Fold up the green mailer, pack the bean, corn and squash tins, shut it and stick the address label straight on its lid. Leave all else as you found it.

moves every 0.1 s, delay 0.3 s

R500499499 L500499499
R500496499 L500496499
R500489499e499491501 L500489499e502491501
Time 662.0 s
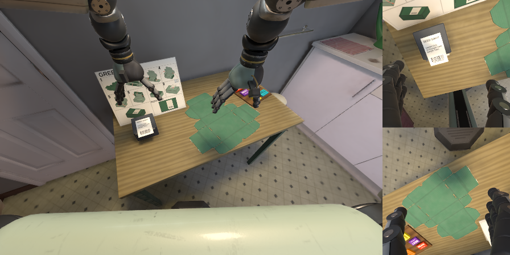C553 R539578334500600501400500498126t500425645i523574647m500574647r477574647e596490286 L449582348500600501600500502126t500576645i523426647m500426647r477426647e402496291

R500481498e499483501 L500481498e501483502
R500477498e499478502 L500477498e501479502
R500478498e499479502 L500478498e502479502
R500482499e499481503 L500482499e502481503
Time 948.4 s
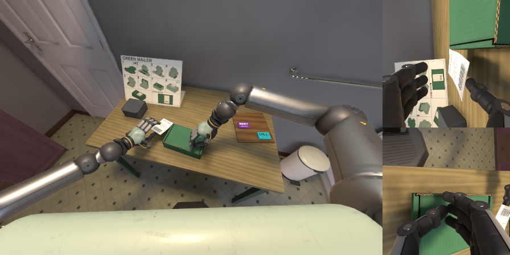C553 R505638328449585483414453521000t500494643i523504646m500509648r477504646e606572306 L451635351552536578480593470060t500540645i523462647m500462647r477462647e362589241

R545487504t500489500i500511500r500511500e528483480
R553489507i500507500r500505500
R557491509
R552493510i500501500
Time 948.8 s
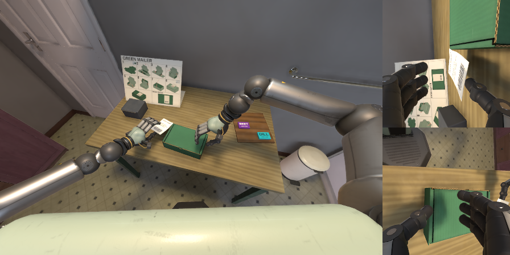C553 R520630328449584483414453521048t500466644i523530647m500532647r477531647e617564299 L451635351552536577480593470059t500539645i523462647m500462647r477462647e362589242

R544496508t500500501m500499500e515486483
R529497505t500501500e509485490
R513498502t500501500
hold
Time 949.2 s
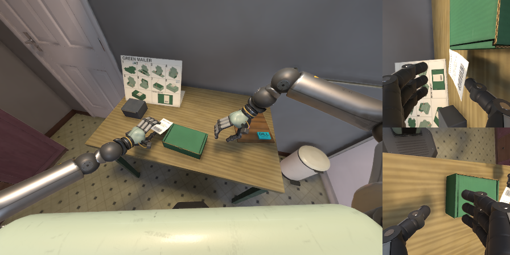C553 R539627332449584483415452521051t500465645i523533647m500534647r477533647e625561291 L451635351552536578480593470059t500539645i523462647m500462647r477462647e362589242

Lt500501500
hold
hold
R496500500500502500500t500502500i500498500m500497500r500498500 L500498499
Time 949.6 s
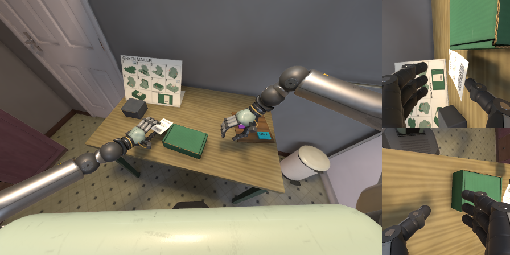C553 R545626333449584483415453521050t500465645i523533647m500533647r477533647e628557288 L451635351552536578480593470059t500539645i523462647m500462647r477462647e362589242

R492501501500504500500t500505500i500495500m500495500r500495500 L500497499
R488502502500505500500i500495500m500494500 L501496499
R486503502500505500500t500505500i500495500m500494500r500495500 L501495499
R483504503500505500500t500505500i500494500m500494500r500494500 L500494499
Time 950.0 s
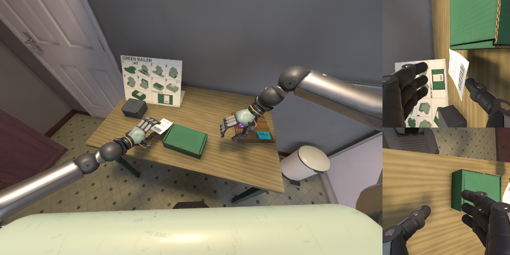C553 R544627333449584484415453523048t500466645i523532647m500532647r477532647e628557288 L451635351552536578480593470060t500540645i523462647m500462647r477462647e362589242

R481504503500505500500t500505500i500494500m500494500r500494500 L500493499
R481504504500505500500t500505500i500494500m500494500r500494500 L501493498
R482504504500505500500t500505500i500494500m500494500r500494500 L501493498
R483504503500505500500t500505500i500494500m500494500r500494500 L501494499
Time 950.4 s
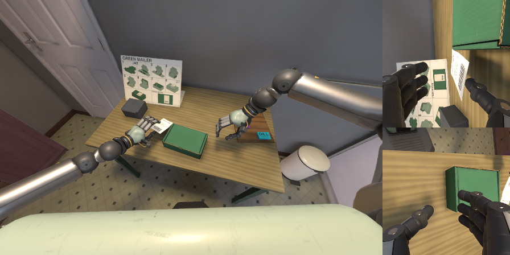C553 R537628335448584487417453530036t500471645i523526647m500525647r477526647e626559290 L451633351552536578480593470060t500540645i523462647m500462647r477462647e362588242

R484503503501505500500t500505500i500494500m500494500r500494500 L501494499
R488503502501505500500t500505500i500494500m500494500r500494500 L501495499
R492502501500505500500t500505500i500494500m500494500r500494500 L500496499
R495500500t500505500i500494500m500494500r500494500
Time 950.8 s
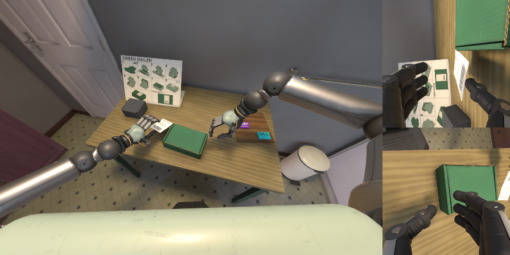C553 R529630337447585491419453536024t500476645i523519647m500518647r477519647e623561294 L452630351552536577480593470060t500540645i523462647m500462647r477462647e361587242

R498499499t500505500i500494500m500494500r500494500 L501498499
Rt500505500i500494500m500494500r500494500
Rt500505500i500494500m500494500r500494500
Rt500505500i500494499m500495499r500494499
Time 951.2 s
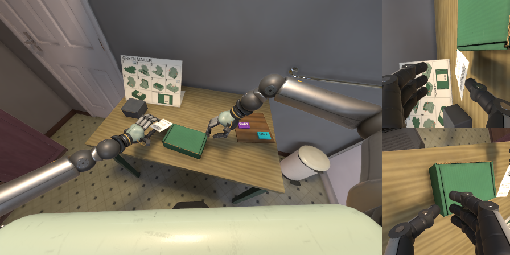C553 R526631338447585494421454540011t500482645i523512647m500511647r477512647e621563295 L452629351552536578480593470060t500540645i523462647m500462647r477462647e361586242

Rt500505500
Rt500505500i500497500r500497500 L502499497
Rt500505500m500499500 L503499495500499500500
Rt500505500r500499500 L506500493
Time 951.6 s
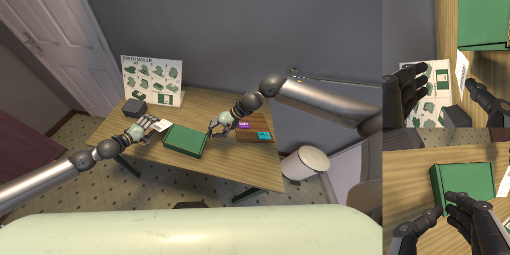C553 R526631338447585494421453540001t500487645i523506647m500505647r477506647e621563295 L452629351552536578480593470060t500540645i523462647m500462647r477462647e361586242

Rt500503498i500498499m500498499r500498499 L508500492
Rt500505498i500497499m500496499r500497499 L510499491
Rt500503498i500498499m500496499r500498499 L512499490500499500500
Rt500503499 L513499489
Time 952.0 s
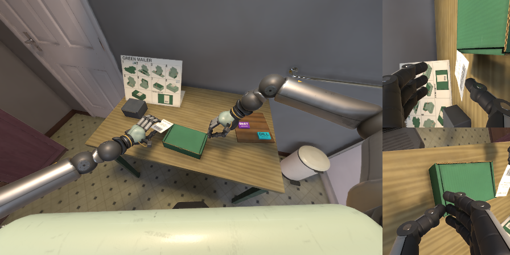C553 R526631338447585494421453540000t500491645i523504647m500506647r477504647e621563295 L454629349551536578480593470060t500540645i523462647m500462647r477462647e361587242

L515499489
L516500489500499500500
L516500490500498500500
L519499490500497500500
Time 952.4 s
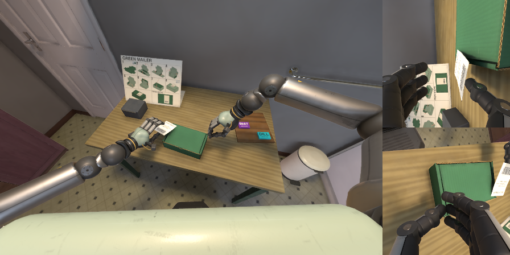C553 R526631338447585494421453540000t500491645i523502646m500505647r477502646e621563295 L459629345551536578480593470060t500540645i523462647m500462647r477462647e362590241

L521500489500496500500
L524501488500495500500
L525501488500495500500
L525501488500495500500
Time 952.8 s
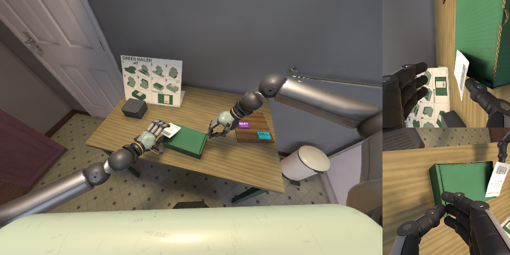C553 R526631338447585494421453540000t500491645i523502646m500505647r477502646e621563295 L466629341548536580482593469060t500540645i523462647m500462647r477462647e366597240

L525501489501495500500e534534492
L526502489500496500500t500499500e538534490
L525502489500496501500e542533487
L523502489500496501500e543529486
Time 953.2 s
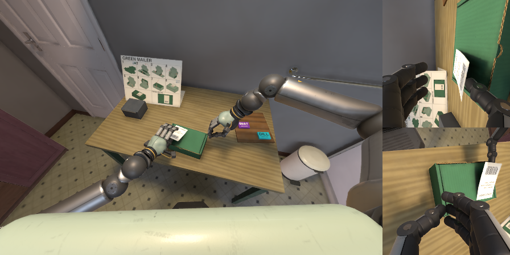C553 R526631338447585494421453540000t500491645i523502646m500505647r477502646e621563295 L478630336541536584485593468060t500540645i523462647m500462647r477462647e381615236

L520502490501496500500e539523487
L515503492501497500500
L512503494
L508503495500499500500t500501500
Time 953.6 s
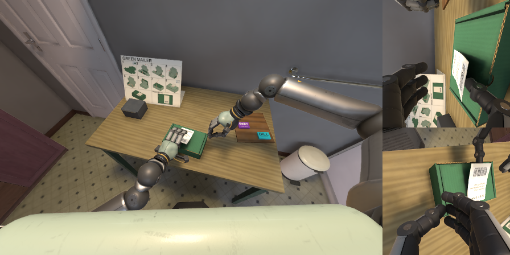C553 R526631338447585494421453540000t500491645i523502646m500505647r477502646e621563295 L487631332536536586486593467059t500539645i523462647m500462647r477462647e398627230

L506502496
L503500497
hold
hold
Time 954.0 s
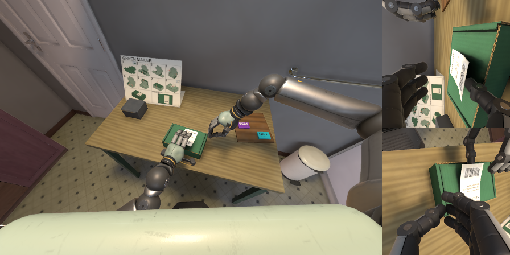C553 R526631338447585494421453540000t500491645i523502646m500505647r477502646e621563295 L491633330534536587487593467059t500539645i523462647m500462647r477462647e404630227

hold
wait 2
L499500499
hold
hold
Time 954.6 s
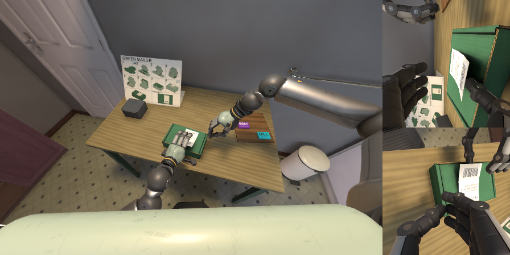C553 R526631338447585494421453540000t500491645i523502646m500505647r477502646e621563295 L492633330534536587487593467060t500540645i523462647m500462647r477462647e405631227

L499499499
hold
R498499500499500501500
R490500503494500503500 L500500499500499500500t500499500
R481501506489500504500
R473502509486500505500 L501501500
R468502511485500505500 L501501500500499500500
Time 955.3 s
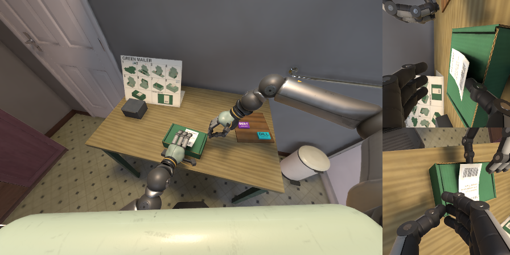C553 R526631338446584494421453540000t500491645i523502646m500505647r477502646e621563296 L492633330534536587487593467060t500540645i523462647m500462647r477462647e405630227

R468503510485500505500 L501501499
R471504509487500505500 L501500498500499500500
R477507506491500504500e473504515 L500500498t500501500
R482510503
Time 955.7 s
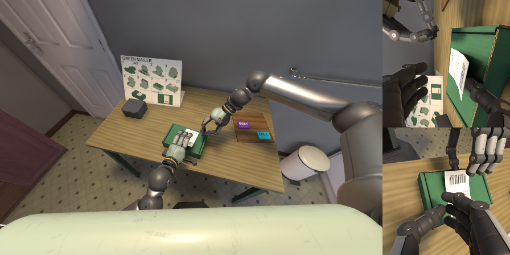C553 R514632343440576475425457550000t500491645i523502646m500505647r477502646e606567308 L492633330533536587487593466059t500539645i523462647m500462647r477462647e408631226

R487510502
R490511501 L500499499
R494506500
hold
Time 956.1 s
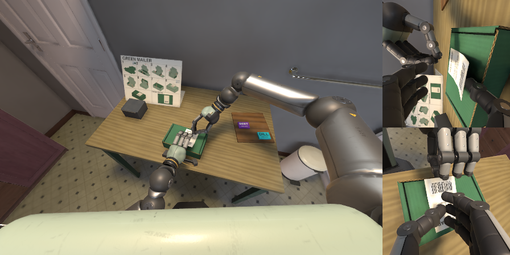C553 R505635345436570467427459555000t500491645i523502646m500505647r477502646e598569312 L492634330532536588487593466060t500540645i523462647m500462647r477462647e408632225

hold
Rm500497498
hold
hold
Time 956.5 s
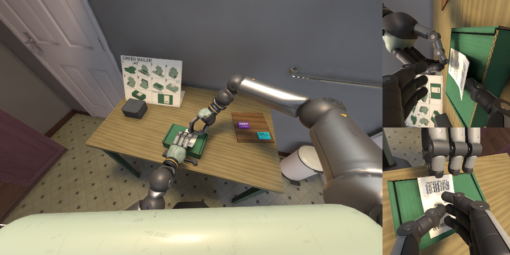C553 R502639346436570467427459555000t500491645i523502646m500505647r477502646e595570313 L492634330532536588487593466060t500540645i523462647m500462647r477462647e408632225

R500504500m500497499 Lt500499500
R499508500
R499510499m500497499
R499511499
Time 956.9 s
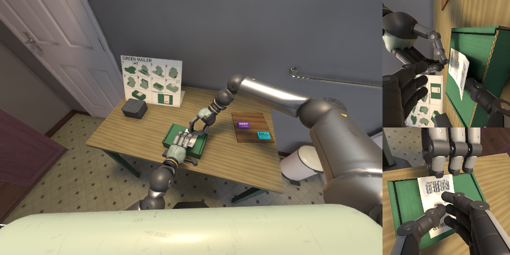C553 R502639346436570468427459555000t500491645i523502646m500506647r477502646e596570313 L492634330532536588487593466060t500540645i523462647m500462647r477462647e408632225

R499510500
R500509500r500501501
hold
hold
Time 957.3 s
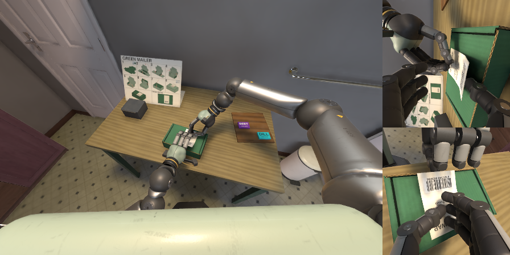C553 R502643346436570468427459555000t500491645i523502646m500506647r477501645e594572313 L492634330532536588487593466059t500539645i523462647m500462647r477462647e408632225

R501504499 Lt500501500
R501500498 Lt500501500
R500496494
R498492489
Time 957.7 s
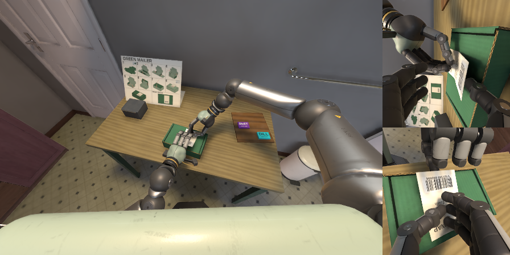C553 R502643347436570468427458554000t500491645i523502646m500506647r477501644e594573314 L492634331532536588487593467060t500540645i523462647m500462647r477462647e408632226

R497492484 Lt500499500
R497497481 Lt500499500
R498506486
R499512493
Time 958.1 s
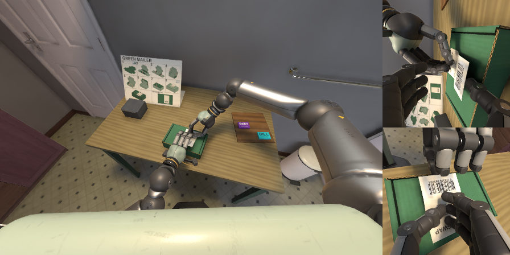C553 R501642344437570468427459555000t500491645i523502646m500506647r477502646e596572312 L492634330532536587487593466060t500540645i523462647m500462647r477462647e408632225

R499511496
R500509497
hold
hold
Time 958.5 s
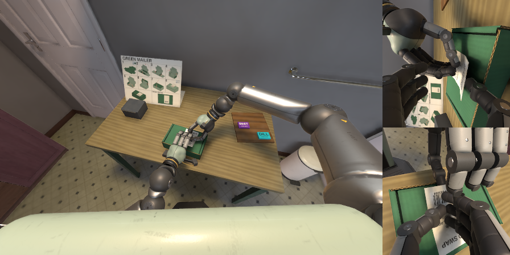C553 R500643339436570468427459555000t500491645i523502646m500506647r477503646e598575310 L492634330532536588487593466060t500540645i523462647m500462647r477462647e408632226

hold
L499500499
L499499497
L498499495
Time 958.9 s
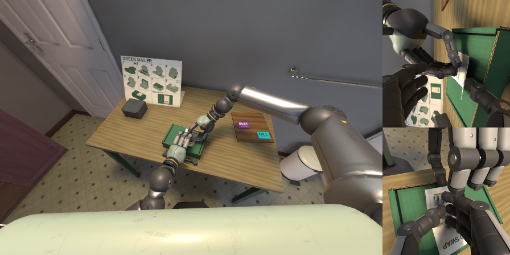C553 R500643339436570469427458554000t500491645i523502646m500506647r477504646e598575311 L492634331532536588487593466060t500540645i523462647m500462647r477462647e408632226

L497499494
L497499492
L497499491
L496500489
